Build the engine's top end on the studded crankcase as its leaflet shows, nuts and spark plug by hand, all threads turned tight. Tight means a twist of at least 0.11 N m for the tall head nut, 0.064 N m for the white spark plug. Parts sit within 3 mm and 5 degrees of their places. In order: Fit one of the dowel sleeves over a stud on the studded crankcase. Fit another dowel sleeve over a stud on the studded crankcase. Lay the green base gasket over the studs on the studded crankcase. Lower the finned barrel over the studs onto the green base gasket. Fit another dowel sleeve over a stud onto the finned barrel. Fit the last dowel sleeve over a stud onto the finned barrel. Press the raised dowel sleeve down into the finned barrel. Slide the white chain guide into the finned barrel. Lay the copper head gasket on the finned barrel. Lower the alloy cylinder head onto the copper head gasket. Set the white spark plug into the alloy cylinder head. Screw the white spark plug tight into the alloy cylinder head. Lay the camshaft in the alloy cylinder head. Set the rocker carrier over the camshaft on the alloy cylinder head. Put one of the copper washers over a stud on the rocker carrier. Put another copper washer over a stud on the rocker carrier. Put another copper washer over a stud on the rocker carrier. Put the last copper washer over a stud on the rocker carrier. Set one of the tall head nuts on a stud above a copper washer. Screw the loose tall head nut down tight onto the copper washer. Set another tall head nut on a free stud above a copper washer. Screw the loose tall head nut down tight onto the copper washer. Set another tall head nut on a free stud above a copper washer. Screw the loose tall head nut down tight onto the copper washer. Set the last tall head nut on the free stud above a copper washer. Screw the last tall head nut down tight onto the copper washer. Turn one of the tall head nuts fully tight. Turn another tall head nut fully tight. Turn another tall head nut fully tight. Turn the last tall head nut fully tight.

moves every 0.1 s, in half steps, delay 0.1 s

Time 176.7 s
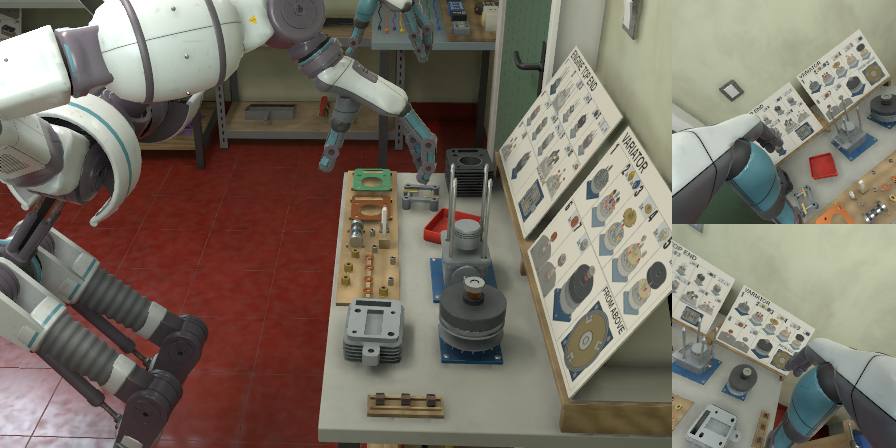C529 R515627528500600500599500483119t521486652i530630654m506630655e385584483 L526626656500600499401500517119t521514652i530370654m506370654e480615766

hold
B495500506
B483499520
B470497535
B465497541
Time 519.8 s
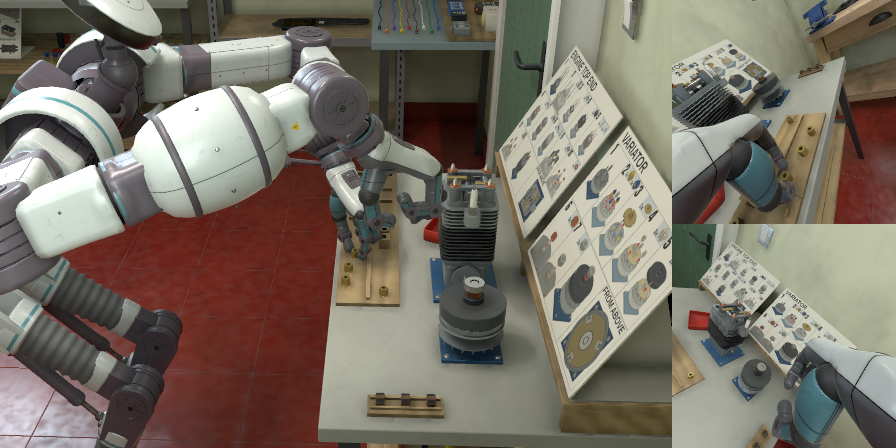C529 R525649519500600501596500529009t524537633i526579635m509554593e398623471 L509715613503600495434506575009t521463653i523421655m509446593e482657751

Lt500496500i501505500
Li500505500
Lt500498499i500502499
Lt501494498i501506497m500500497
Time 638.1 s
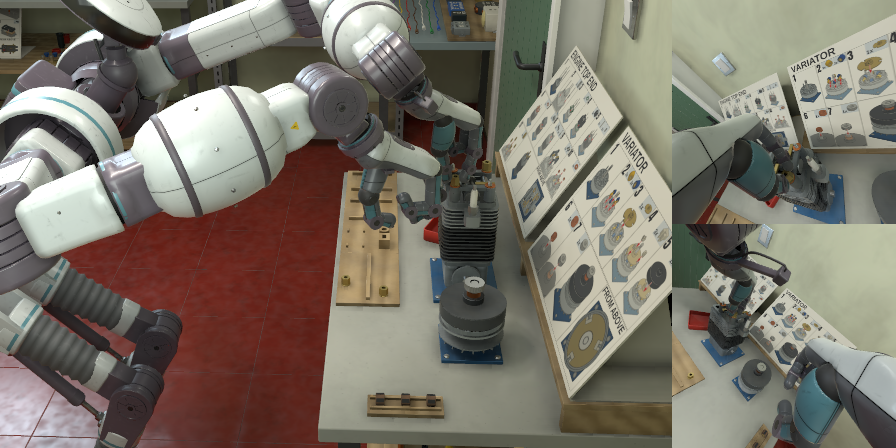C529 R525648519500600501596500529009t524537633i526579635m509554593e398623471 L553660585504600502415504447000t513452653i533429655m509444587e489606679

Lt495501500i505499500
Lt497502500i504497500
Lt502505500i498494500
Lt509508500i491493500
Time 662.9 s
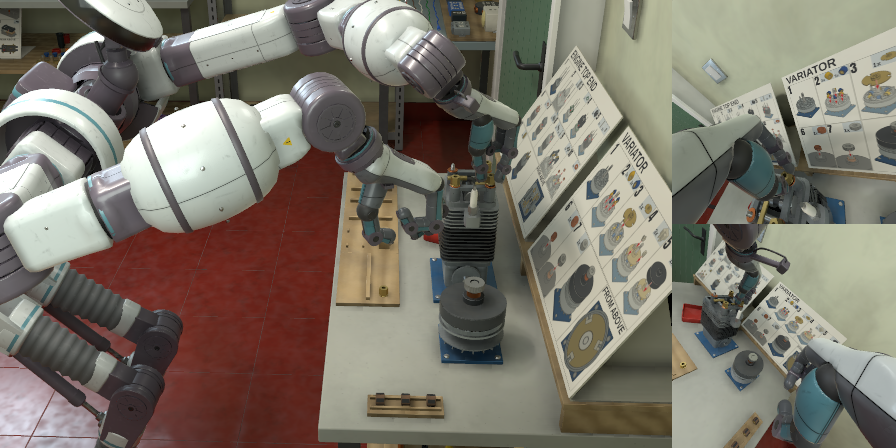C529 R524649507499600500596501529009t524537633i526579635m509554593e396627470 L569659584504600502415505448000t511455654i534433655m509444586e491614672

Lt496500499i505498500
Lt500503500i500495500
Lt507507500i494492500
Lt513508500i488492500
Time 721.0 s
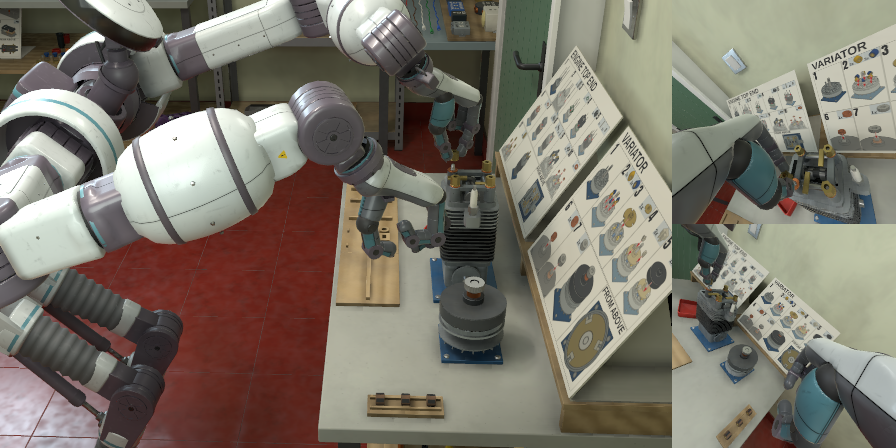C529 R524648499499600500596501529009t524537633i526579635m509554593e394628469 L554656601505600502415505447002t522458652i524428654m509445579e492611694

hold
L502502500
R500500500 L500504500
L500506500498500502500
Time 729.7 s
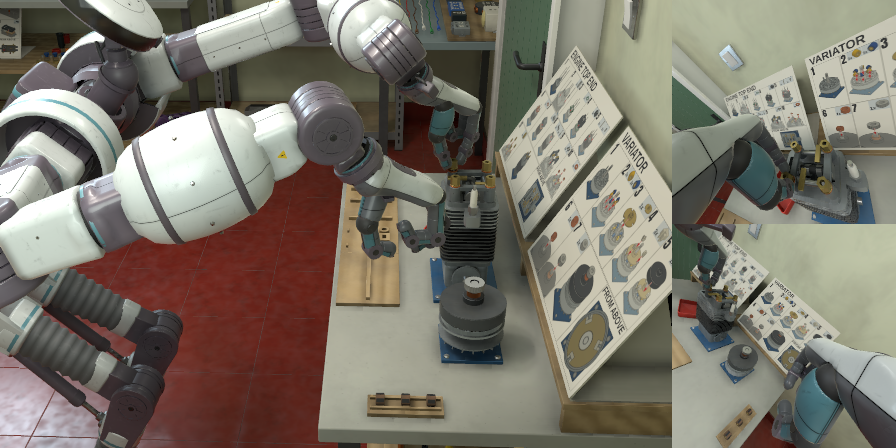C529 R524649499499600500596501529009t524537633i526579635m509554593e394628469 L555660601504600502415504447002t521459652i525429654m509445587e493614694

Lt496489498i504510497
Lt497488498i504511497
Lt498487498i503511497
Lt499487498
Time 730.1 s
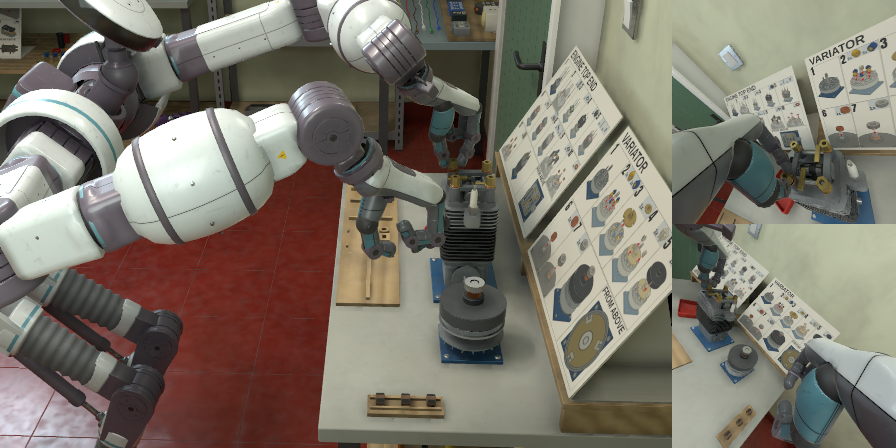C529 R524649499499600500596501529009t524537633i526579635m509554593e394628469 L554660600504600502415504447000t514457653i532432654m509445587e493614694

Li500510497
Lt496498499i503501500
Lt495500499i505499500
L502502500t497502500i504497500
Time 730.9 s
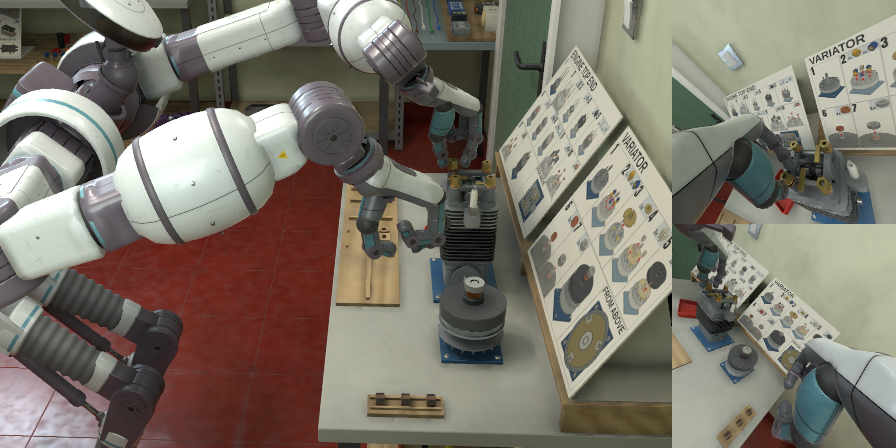C529 R524649499499600500596501529009t524537633i526579635m509554593e394628469 L555660601504600502415504447007t515462652i530426654m509445587e493614694

Lt508498500i494502500
Lt504492499i499508499
Lt502489498i501511498
Lt499490498i502510498
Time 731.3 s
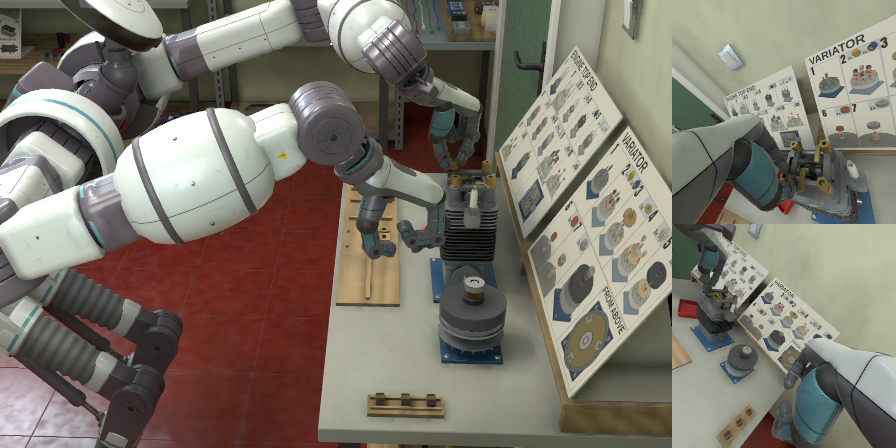C529 R524649499499600500596501529009t524537633i526579635m509554593e394628469 L555660600504600502415504447004t523460652i524428654m509445587e493614694

Lt498491498
Lt497491498
Lt497490498i503509497
Lt497489498i505510497
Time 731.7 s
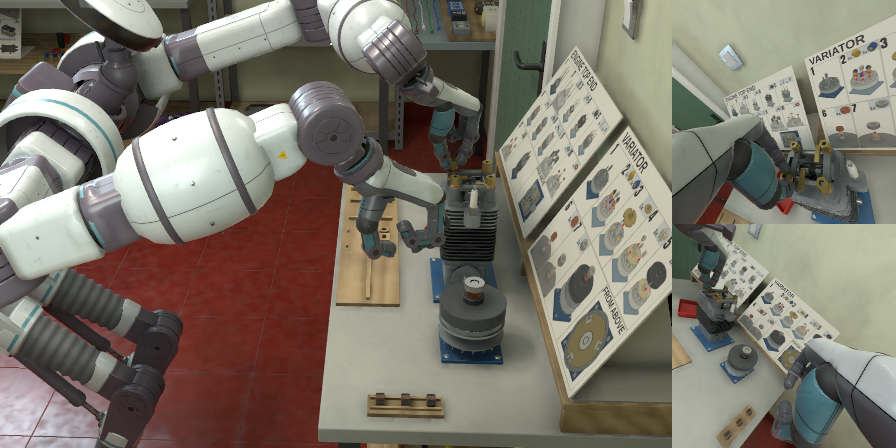C529 R524649498499600500596501529009t524537633i526579635m509554593e394628469 L555660600504600502415504447002t520459653i525429655m509445587e493614694

Lt497488498i505510497
Lt498487498i504511497
Lt499487498i502511497
Lt500487498
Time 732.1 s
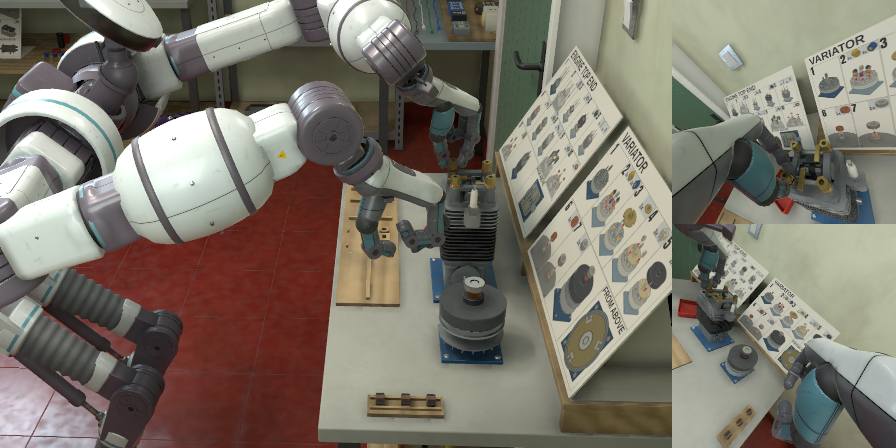C529 R524649499499600500596501529009t524537633i526579635m509554593e394628469 L554660600504600502415504447000t513456653i533433654m509445587e493614694

Lt496496499i502501500
Lt495499499i504499500
Lt496500499i505498500
Lt500503500i501495500
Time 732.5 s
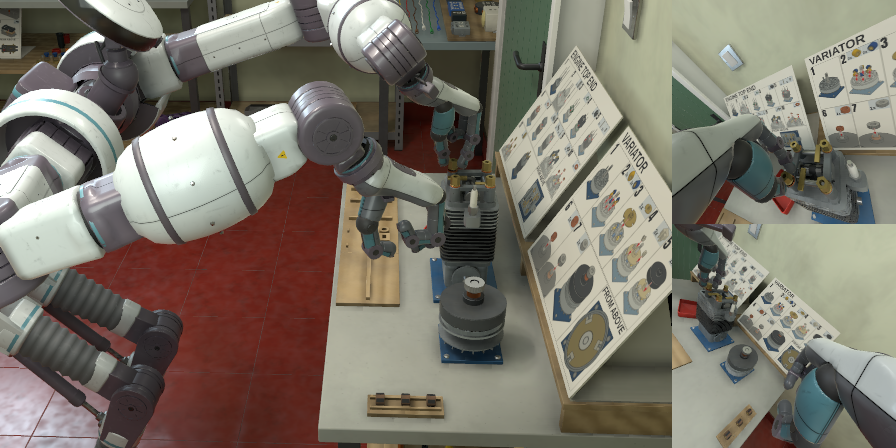C529 R524649499499600500596501529009t524537633i526579635m509554593e394628469 L555660601504600502415504447000t508455653i537434654m509445587e493614694

Lt507507500i495492500
Lt513508500i489492500
Lt514507500i488494500
Lt510501500i492500500
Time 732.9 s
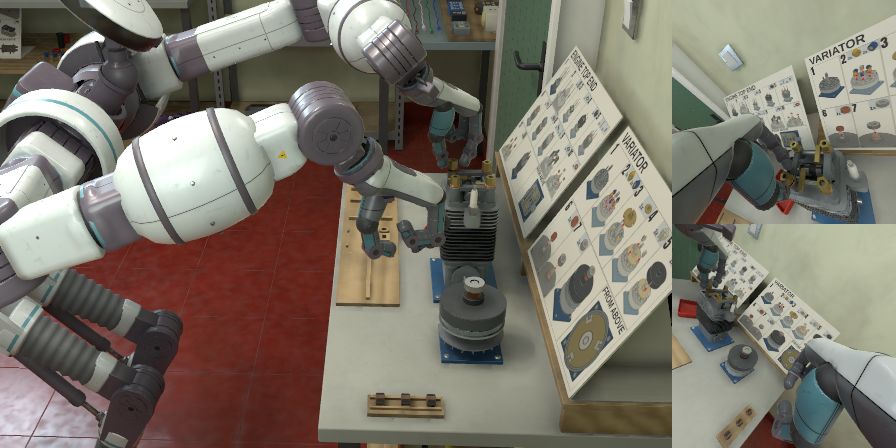C529 R524649499499600500596501529009t524537633i526579635m509554593e394628469 L555660601504600502415504447007t516462653i530425654m509445587e493614694

Lt505494499i497506499
Lt501489498i500511498
Lt499490498i501511498
Lt498491498
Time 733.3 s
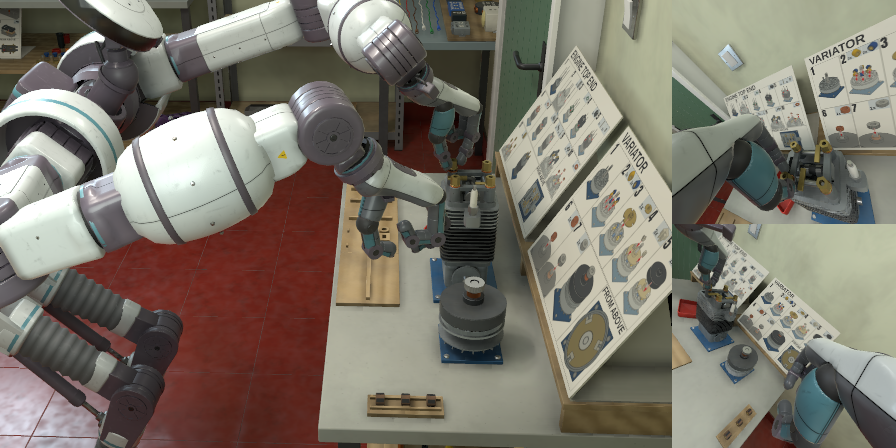C529 R524649499499600500596501529009t524537633i526579635m509554593e394628469 L555660600504600502415504447003t523460652i524428654m509445587e493614694

Lt498491498i502509497
Lt497490498i503509497
Lt497489498i505509497
Lt497488497i505510497
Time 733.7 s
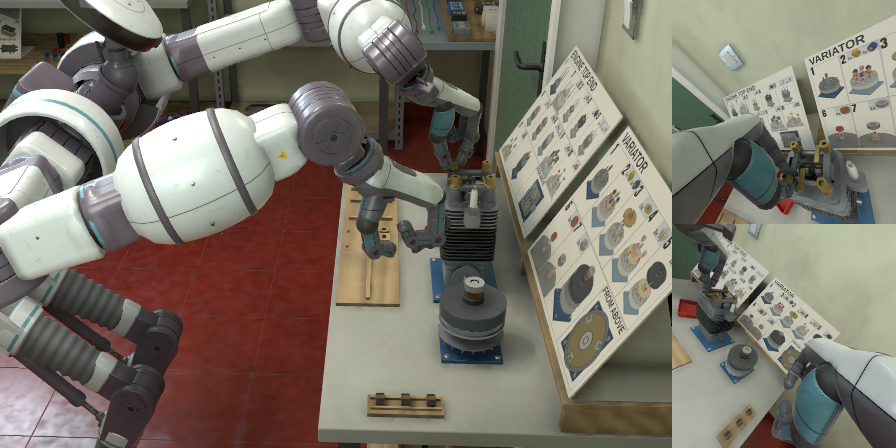C529 R524649498499600500596501529009t524537633i526579635m509554593e394628469 L555660600504600502415504447002t520459653i526429654m509445587e493614694

Lt497488498i504511497
Lt498487498i503511497
Lt499487498i501511497
Lt497495499i503502500
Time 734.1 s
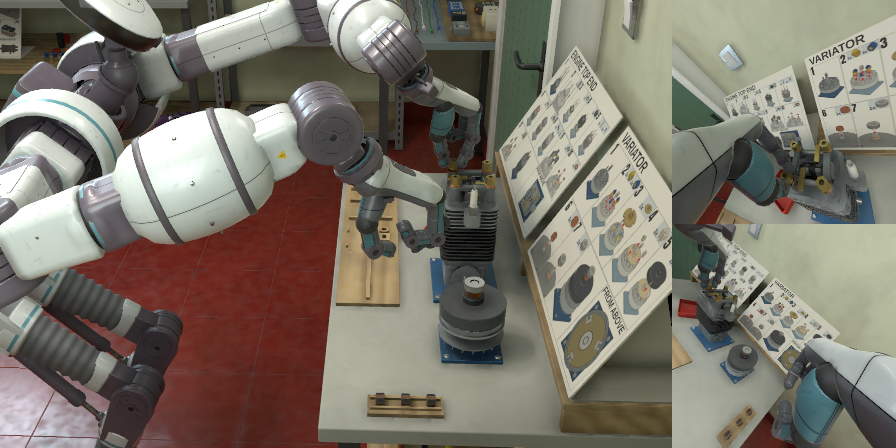C529 R524649499499600500596501529009t524537633i526579635m509554593e394628469 L555660600504600502415504447000t513456653i533434654m509445587e493614694

Lt496498499i503499500
Lt496500500i505498500
Lt498502500i502496500
Lt503505500i497494500
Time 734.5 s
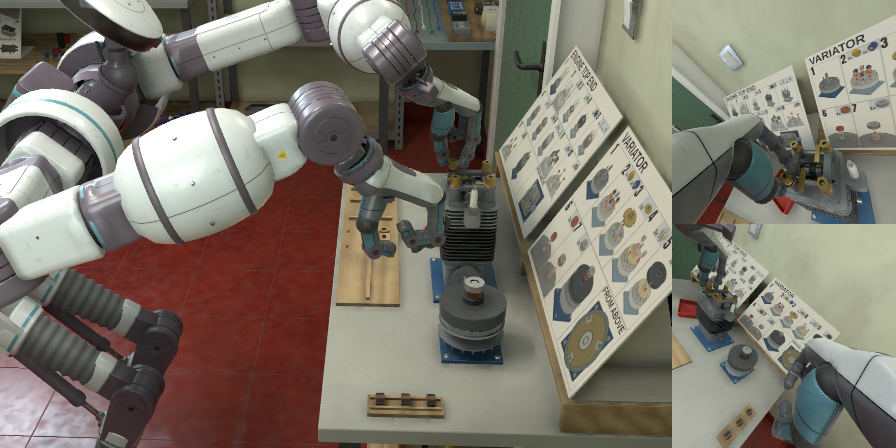C529 R524649499499600500596501529009t524537633i526579635m509554593e394628469 L555660601504600502415504447000t507455653i538432654m509445587e493614694

Lt510508500i490492500
Lt514507500i487493500
Lt512503500i491497500
Lt507497499i496504499
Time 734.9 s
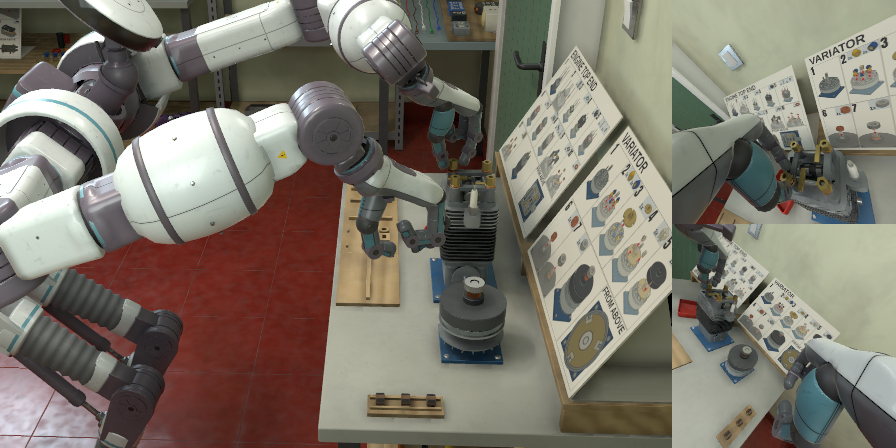C529 R524649499499600500596501529009t524537633i526579635m509554593e394628469 L555660601504600502415504447008t519463653i527424654m509445587e493614694

Lt503491498i500509498
Lt501489498i501511498
Lt499490498i501509498
Lt498491498i501509498
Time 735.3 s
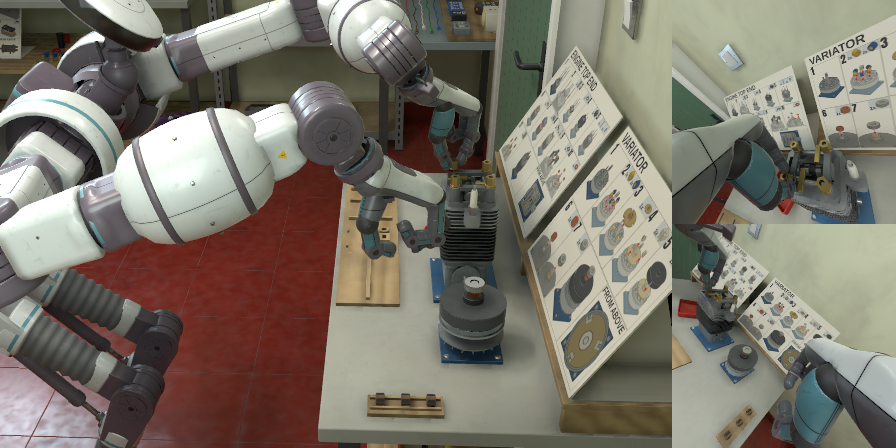C529 R524649499499600500596501529009t524537633i526579635m509554593e394628469 L555660600504600502415504447003t523460652i525428654m509445587e493614694

Lt497490498i503509498
Lt497490498i504510497
Lt497489498i505510497
Lt497488498i504510497
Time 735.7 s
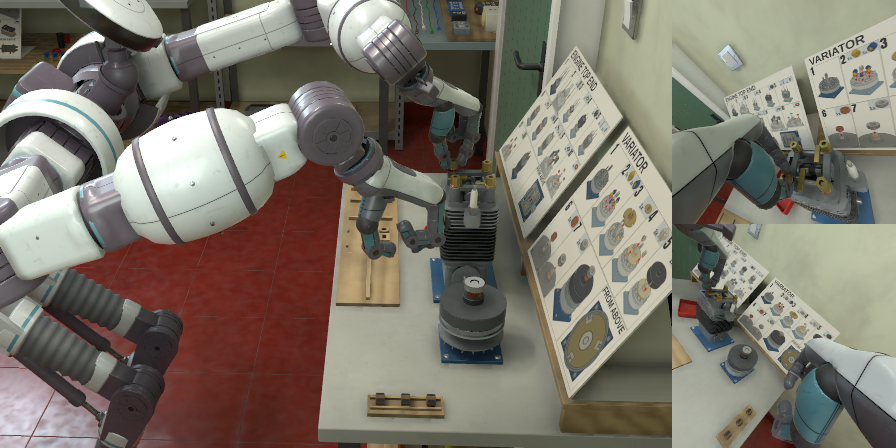C529 R524649498499600500596501529009t524537633i526579635m509554593e394628469 L555660600504600502415504447002t519459653i528430654m509445587e493614694

Lt497487498i503511497
Lt499487498
Li501510498
Lt497497499i503501500
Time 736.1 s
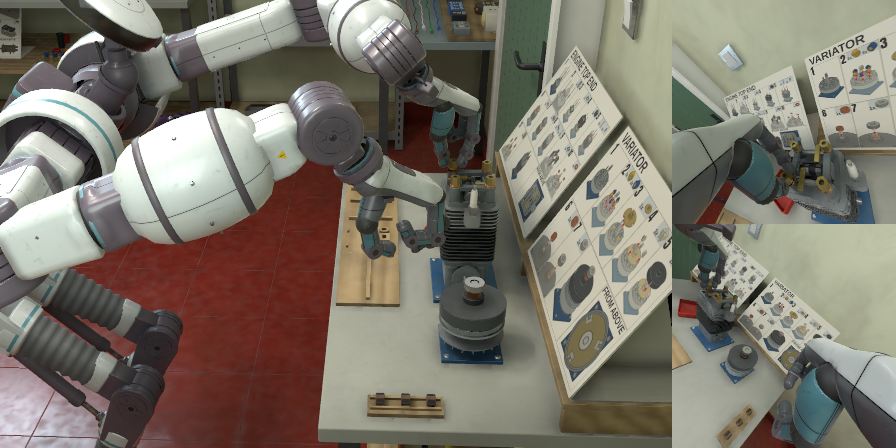C529 R524649499499600500596501529009t524537633i526579635m509554593e394628469 L555660600504600502415504447000t512456653i533434654m509445587e493614694

Lt495499499i505498500
Lt496500500
Lt501504500i500494500
Lt508507500i493492500
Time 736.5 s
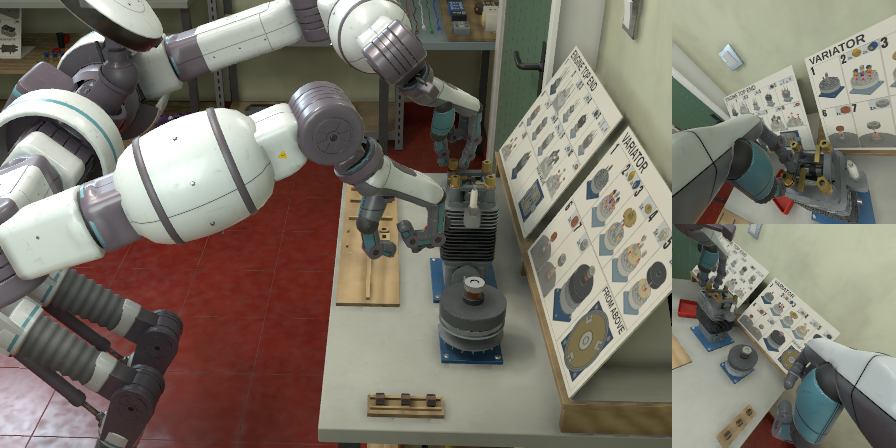C529 R524649499499600500596501529009t524537633i526579635m509554593e394628469 L555660601504600502415504447000t507455653i538432654m509445587e493614694

Lt513508500i488492500
Lt513506500i488495500
Lt508499499i493501499
Lt504493499i498507499
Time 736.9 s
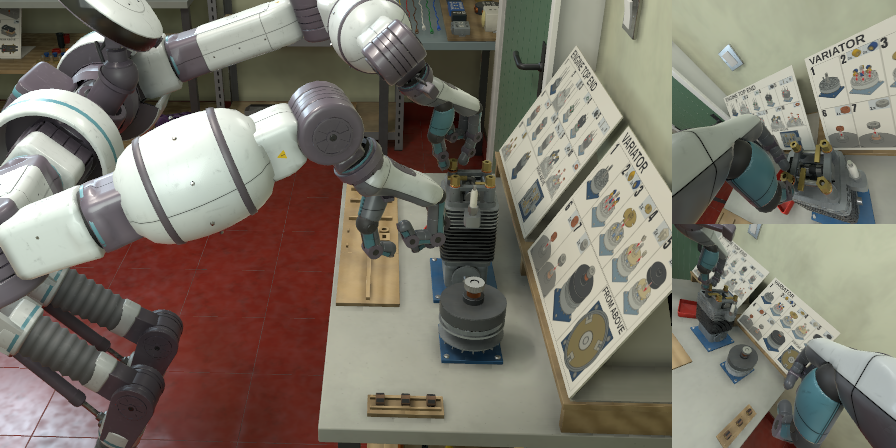C529 R524649499499600500596501529009t524537633i526579635m509554593e394628469 L555660601504600502415504447009t521463653i525424654m509445587e493614694

Lt502489498i501511498
Lt499490498i501510498
hold
Lt498491498i503509498
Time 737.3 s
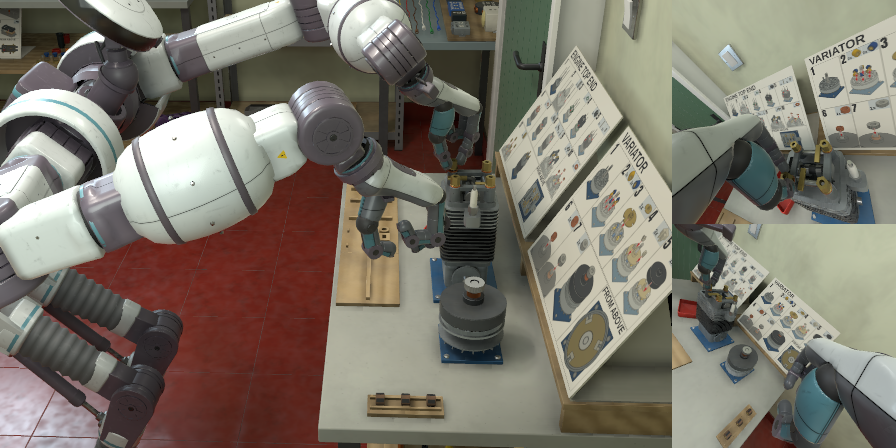C529 R524649499499600500596501529009t524537633i526579635m509554593e394628469 L555660600504600502415504447003t522460652i524429654m509445587e493614694

Lt498490498
Lt497489498i505510497
Lt497488498i504510497
L500502502t497487498i504511497
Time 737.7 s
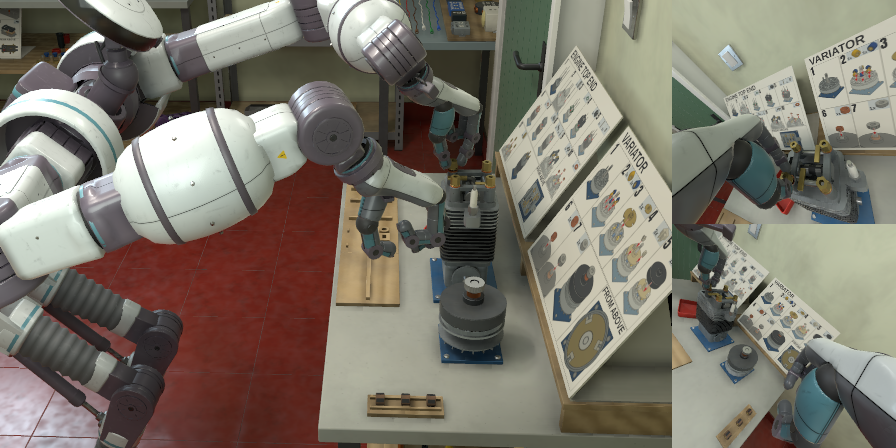C529 R524649499499600500596501529009t524537633i526579635m509554593e394628469 L555660600504600502415504447001t518459653i529430654m509445587e493614694

Lt498487498
Lt500487498i501510497
Lt497496499i503502500
Lt496498499i505500500
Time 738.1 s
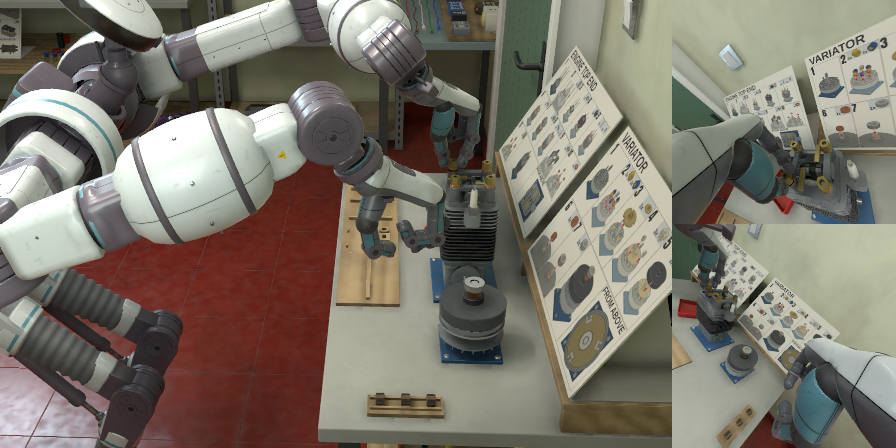C529 R524649499499600500596501529009t524537633i526579635m509554593e394628469 L555660601504600502415504447000t511455653i534434654m509445587e493614694

Lt495500499i505498500
Lt499503500i502496500
Lt505507500i496493500
Lt511508500i489492500
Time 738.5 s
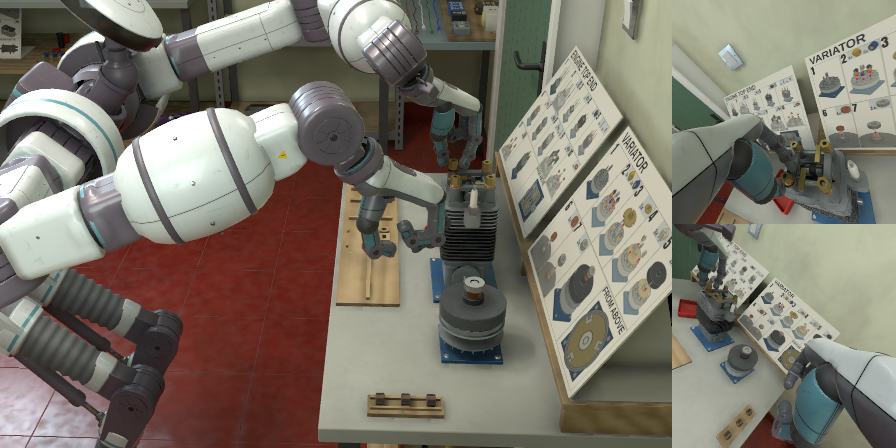C529 R524649499499600500596501529009t524537633i526579635m509554593e394628469 L555660601504600502415504447000t507456652i538431654m509445587e493614695

Lt514507500i487494500
Lt511502500i491498500
Lt506495499i496505499
Lt502490498i500510498
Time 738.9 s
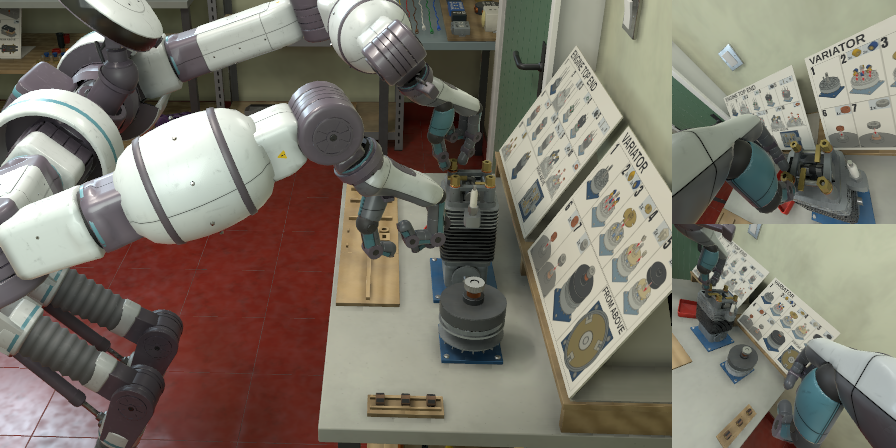C529 R524649499499600500596501529009t524537633i526579635m509554593e394628469 L555660601504600502415504447008t522463652i525425654m509445587e493614695

Lt501489498i501511498
Lt499490498
Lt498491498i502509498
Lt497490498i503509497
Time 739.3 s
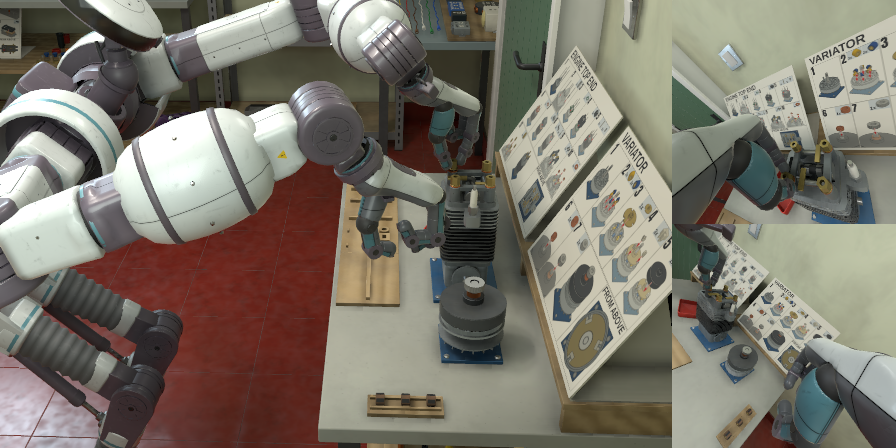C529 R524649499499600500596501529009t524537633i526579635m509554593e394628469 L555660601504600502415504447003t522460653i524429655m509445587e493614694

Lt496489498i504510497
Lt497488498i505510497
Lt497488498i504510497
Lt498487498i503511497
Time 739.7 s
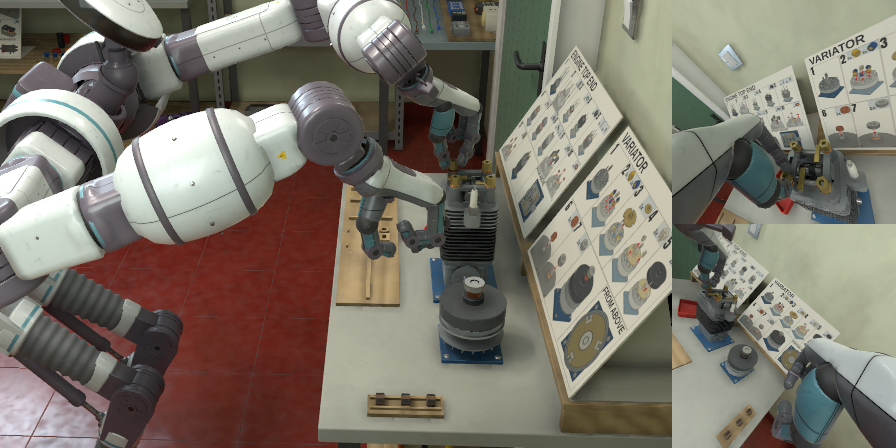C529 R524649498499600500596501529009t524537633i526579635m509554593e394628469 L555660600504600502415504447000t516458653i531431654m509445587e493614694

Lt499487498
Li501510498
Lt497497499i504501500
Lt495500499i505498500
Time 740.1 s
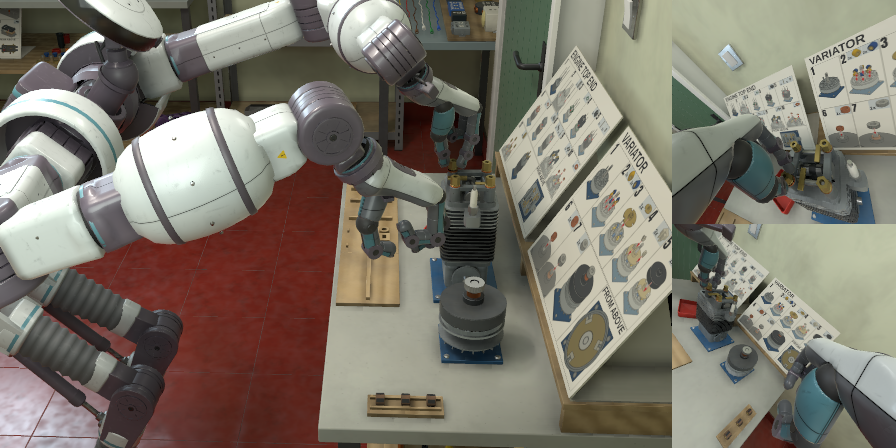C529 R524649499499600500596501529009t524537633i526579635m509554593e394628469 L555660601504600502415504447000t511455653i534435655m509445587e493614694

Lt497501500i504496500
Lt502505500i498493500
Lt509508500i492492500
Lt513508500i487493500
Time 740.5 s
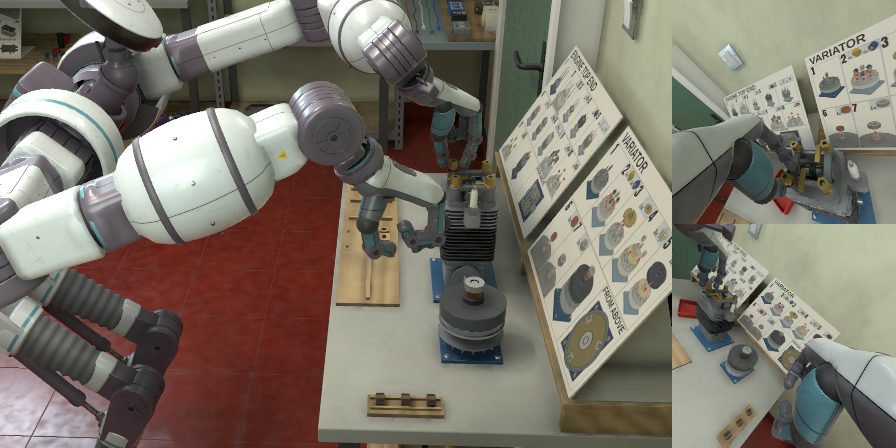C529 R524649499499600500596501529009t524537633i526579635m509554593e394628469 L555660601504600502415504447000t509457653i536430654m509445587e493614695

Lt512504500i489497500
Lt508498499i494502499
Lt504492498i499508498
Lt502489498i501511498
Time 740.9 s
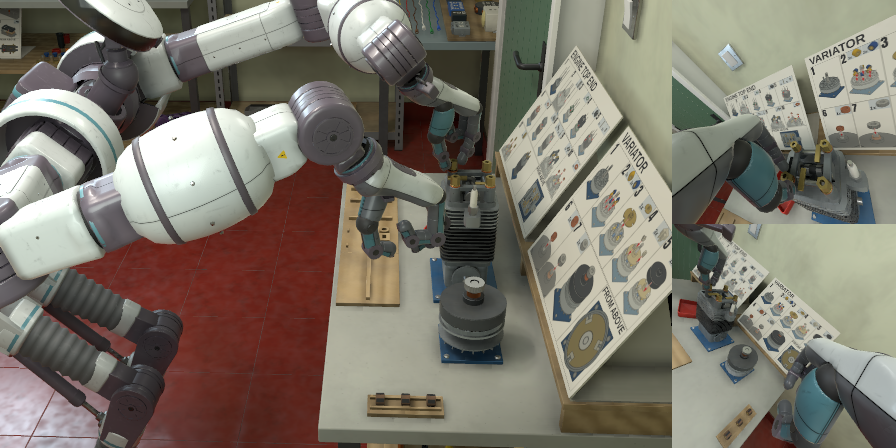C529 R524649499499600500596501529009t524537633i526579635m509554593e394628469 L555660601504600502415504447005t523461652i524427654m509445587e493614694

Lt499490498i501510498
Lt498491498
Lt498490498i503509498
Lt497490498i504509497
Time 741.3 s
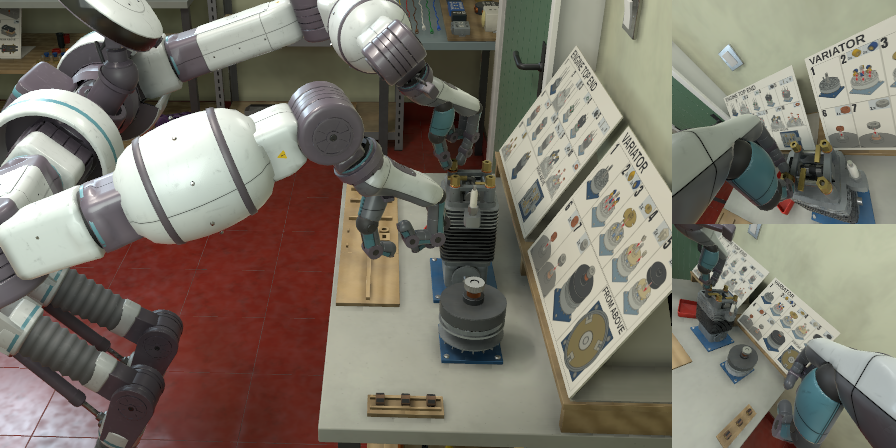C529 R524649499499600500596501529009t524537633i526579635m509554593e394628469 L555660601504600502415504447003t521460652i524429654m509445587e493614694

Lt497489498i505509497
L500502500t497488498i504510497
Lt497487498i503510498
Lt498487498i502511498
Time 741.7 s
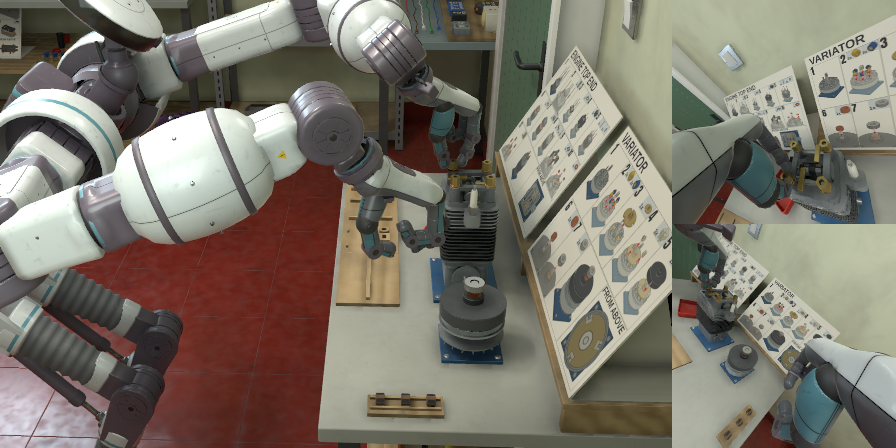C529 R524649499499600500596501529009t524537633i526579635m509554593e394628469 L554660600504600502415504447000t516458653i531431654m509445587e493614694

Lt500487498
Lt497496499i503502499
Lt496499499i505499499
Lt496501500i505497500
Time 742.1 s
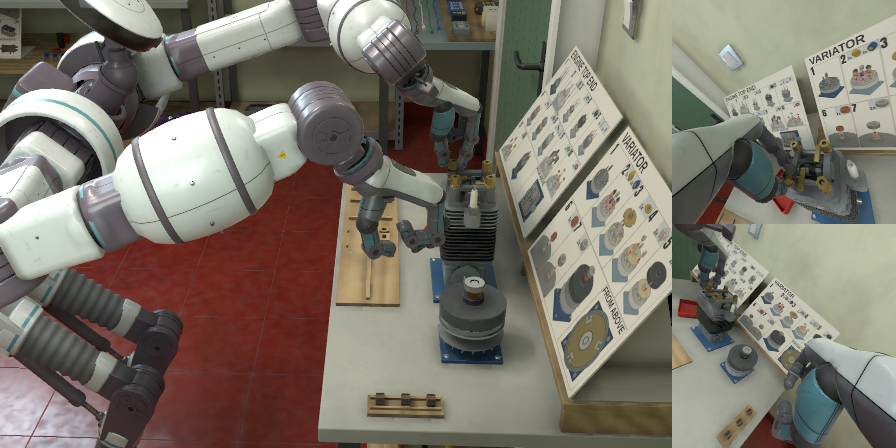C529 R524649499499600500596501529009t524537633i526579635m509554593e394628469 L555660600504600502415504447000t509454653i535434654m509445587e493614694

Lt500504500i501495500
Lt506507500i494493500
Lt512508500i488492500
Lt514506500i488494500
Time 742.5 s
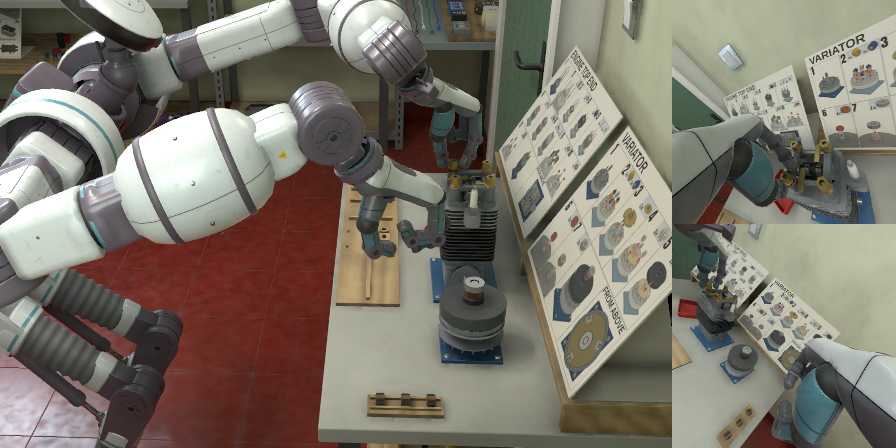C529 R524649499499600500596501529009t524537633i526579635m509554593e394628469 L555660601504600502415504447005t513461653i532427654m509445587e493614694

Lt510501500i492500500
Lt505494499i497506499
Lt502490498i501511498
Lt499490498i502511498
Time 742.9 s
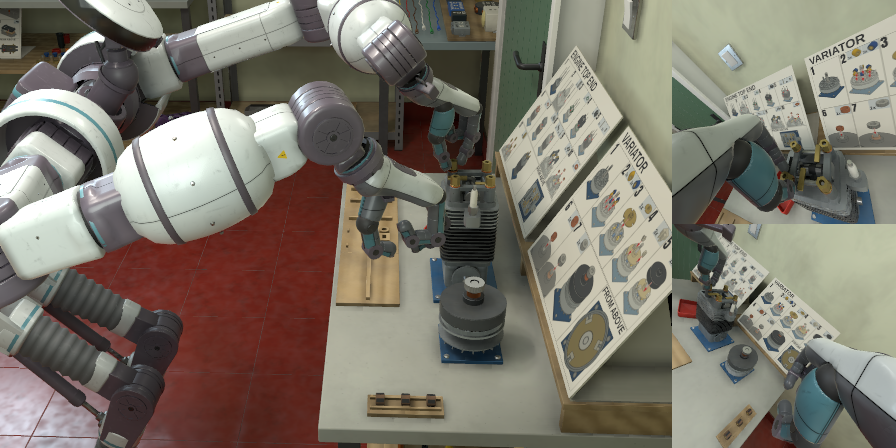C529 R524649499499600500596501529009t524537633i526579635m509554593e394628469 L555660601504600502415504447004t523461652i524427654m509445587e493614694

hold
Lt498491498
Lt498490498i503509497
Lt497489498i504509497
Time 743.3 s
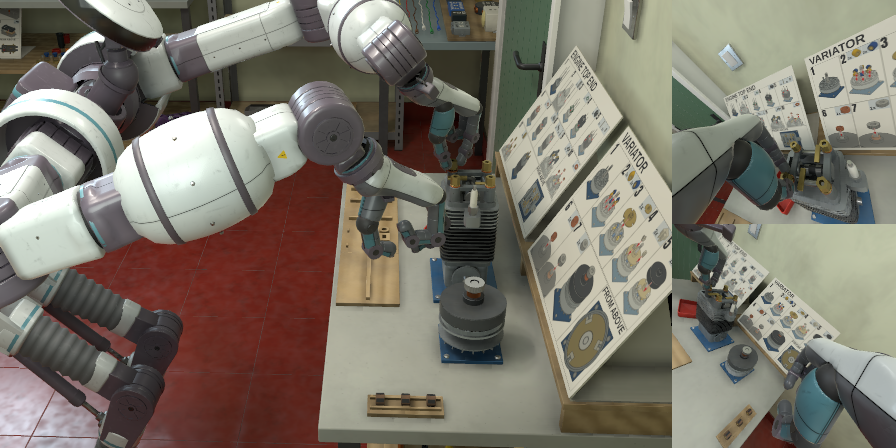C529 R524649499499600500596501529009t524537633i526579635m509554593e394628469 L555660600504600502415504447003t521460653i525429655m509445587e493614694

Lt497488498i505510497
Lt497487498i504510497
Lt498487498i503511497
Lt499487498
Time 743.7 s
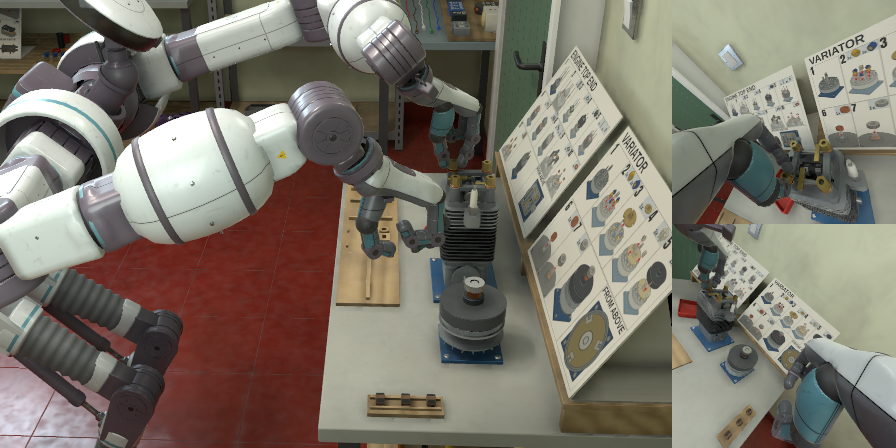C529 R524649499499600500596501529009t524537633i526579635m509554593e394628469 L554660600504600502415504447000t514457653i533432654m509445587e493614694

Lt496496499i502503500
Lt496498499i503500500
Lt496500499i505498500
Lt499502500i503497500
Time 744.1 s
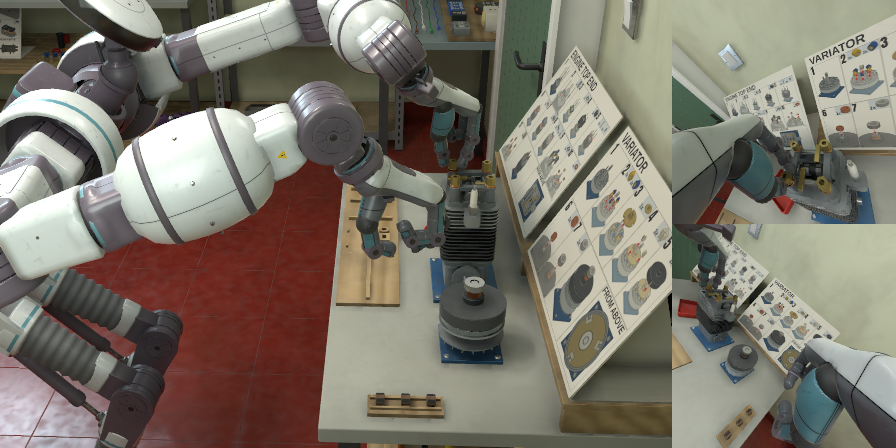C529 R524649499499600500596501529009t524537633i526579635m509554593e394628469 L555660601504600502415504447000t508455653i536434654m509445587e493614694

Lt504506500i498493500
Lt510508500i490492500
Lt514507500i487493500
Lt511503500i490498500
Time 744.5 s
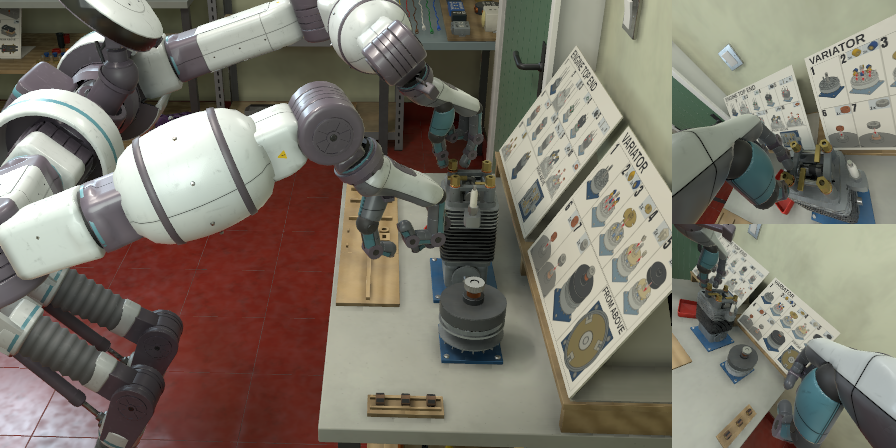C529 R524649499499600500596501529009t524537633i526579635m509554593e394628469 L555660601504600502415504447006t514461653i531426654m509445587e493614694

Lt506497499i495504499
Lt503491498i500509498
Lt501489498i501511498
Lt499490498
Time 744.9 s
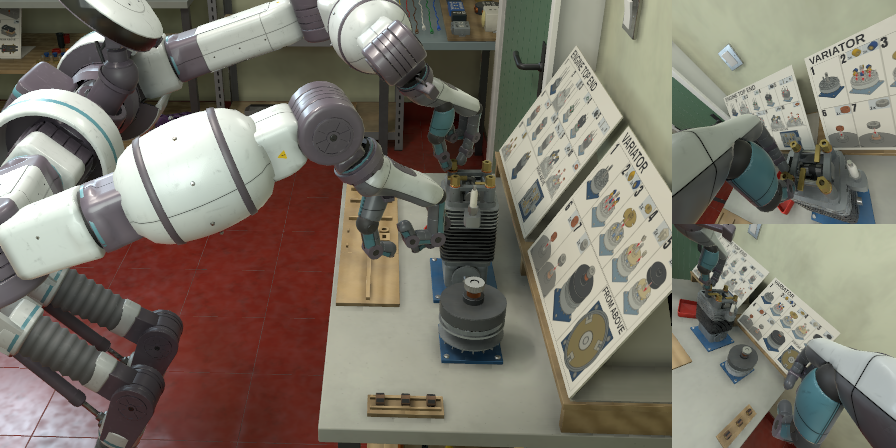C529 R524649499499600500596501529009t524537633i526579635m509554593e394628469 L555660601504600502415504447004t523460652i524428654m509445587e493614694

Lt498491498i502509498
Lt498490498i503509497
Lt497490498i504510497
Lt497489498i504510497
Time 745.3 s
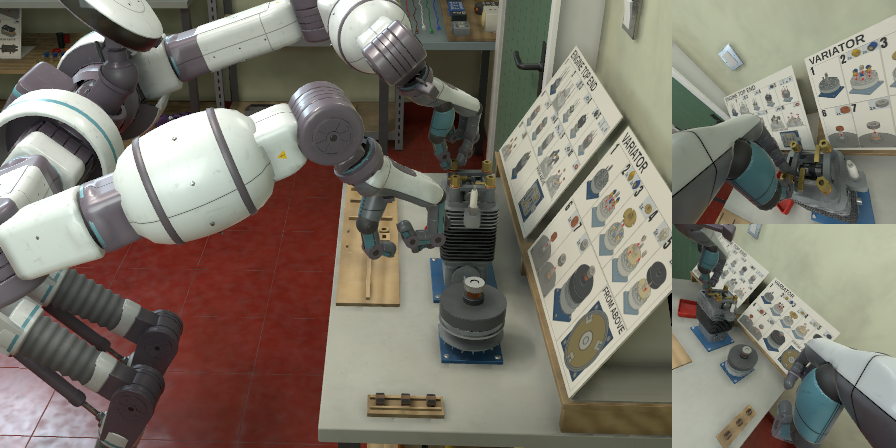C529 R524649499499600500596501529009t524537633i526579635m509554593e394628469 L555660600504600502415504447002t520459653i526429654m509445587e493614694

Lt497488498i504510497
Lt498487498i504511497
Lt499487498
Li501510497
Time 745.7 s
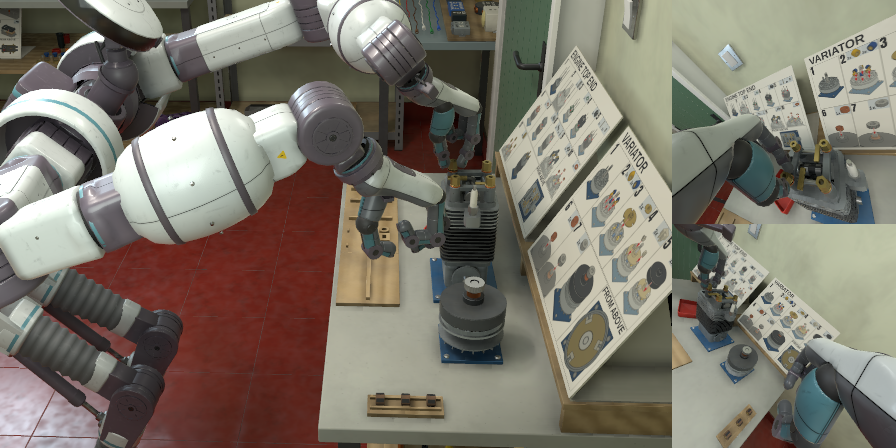C529 R524649498499600500596501529009t524537633i526579635m509554593e394628469 L554660600504600502415504447000t513456653i533433654m509445587e493614694

Lt497497499i503501500
Lt495500499i504498500
Li504497500
Lt501504500i500494500
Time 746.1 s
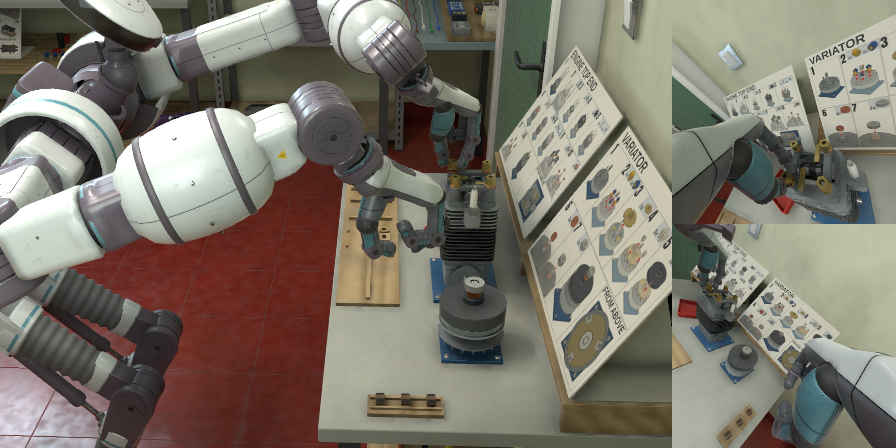C529 R524649499499600500596501529009t524537633i526579635m509554593e394628469 L555660601504600502415504447000t508455652i537434654m509445587e493614694

Lt508507500i493492500
Lt513508500i487492500
Lt513506500i488495500
Lt508500500i493501500
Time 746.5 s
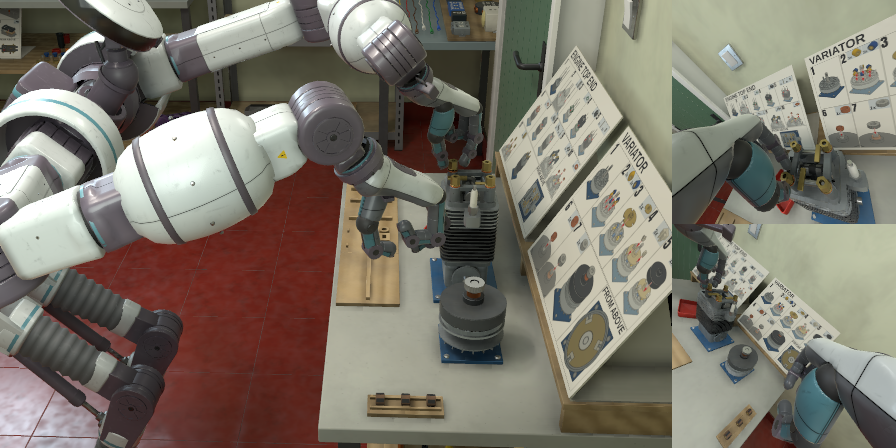C529 R524649499499600500596501529009t524537633i526579635m509554593e394628469 L555660601504600502415504447007t517462652i528425654m509445587e493614694

Lt504493499i498507499
Lt502489498i501511498
Lt500490498i502510498
Lt499491498
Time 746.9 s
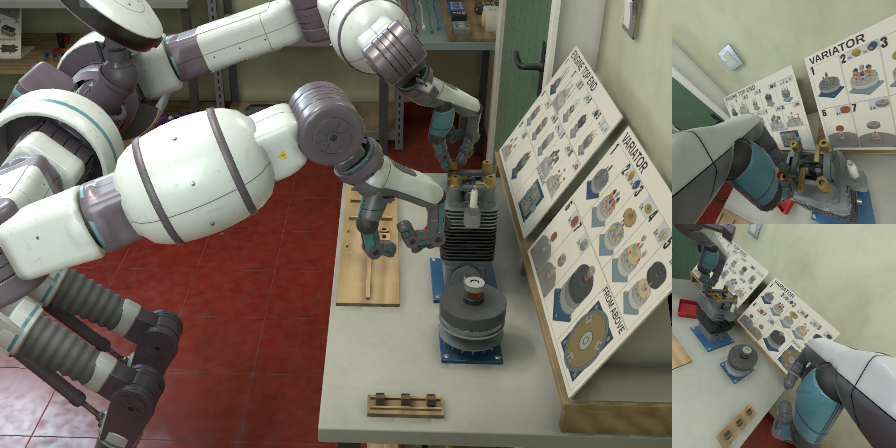C529 R524649499499600500596501529009t524537633i526579635m509554593e394628469 L555660601504600502415504447003t523460652i524428654m509445587e493614694

Lt498491498i502509497
Lt497490498i503509497
Lt497489498i504510497
Lt497488498i505510498
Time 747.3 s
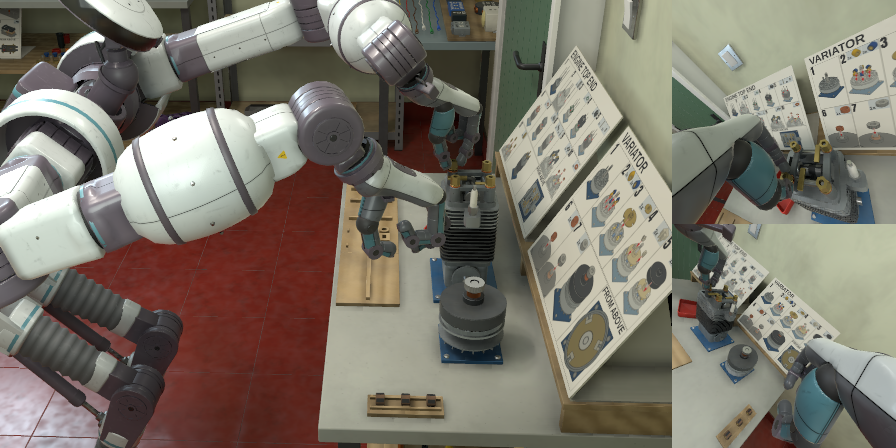C529 R524649499499600500596501529009t524537633i526579635m509554593e394628469 L555660600504600502415504447002t519459653i527429654m509445587e493614694

Lt497488498i504511498
Lt498487498
Lt500487498i501510497
Lt497496499i503502499
